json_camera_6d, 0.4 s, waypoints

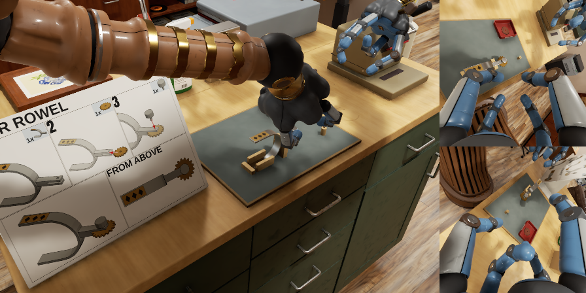R 365 -222 1085, -54 84 6, -66 -47 59, 65, tips 0 -42 179, 109 0 179, 0 42 179, 26 0 113. L 176 -65 871, 33 22 92, 33 -94 11, 60, tips 0 40 179, 40 0 179, 0 -40 179, -40 0 179. Camera 1572, 0 -78 -62
{"right": {"position": [0.365, -0.222, 1.085], "rotation": [-0.521, -0.280, -0.806, -0.658, -0.469, 0.588], "gripper": 0.065, "thumb": [0.000, -0.042, 0.179], "index": [0.109, 0.000, 0.179], "middle": [0.000, 0.042, 0.179], "ring": [0.026, 0.000, 0.113]}, "left": {"position": [0.176, -0.065, 0.871], "rotation": [-0.887, -0.266, 0.378, 0.328, -0.938, 0.110], "gripper": 0.060, "thumb": [0.000, 0.040, 0.179], "index": [0.040, 0.000, 0.179], "middle": [0.000, -0.040, 0.179], "ring": [-0.040, 0.000, 0.179]}}

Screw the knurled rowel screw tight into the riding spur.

{"right": {"position": [0.365, -0.222, 1.085], "rotation": [-0.523, -0.285, -0.803, -0.654, -0.469, 0.593], "gripper": 0.065, "thumb": [0.000, -0.043, 0.179], "index": [0.109, 0.000, 0.179], "middle": [0.000, 0.042, 0.179], "ring": [0.026, 0.000, 0.114]}, "left": {"position": [0.176, -0.059, 0.850], "rotation": [-0.871, -0.306, 0.385, 0.320, -0.947, -0.029], "gripper": 0.060, "thumb": [0.000, 0.040, 0.179], "index": [0.039, 0.000, 0.179], "middle": [0.000, -0.040, 0.179], "ring": [-0.040, 0.000, 0.179]}}
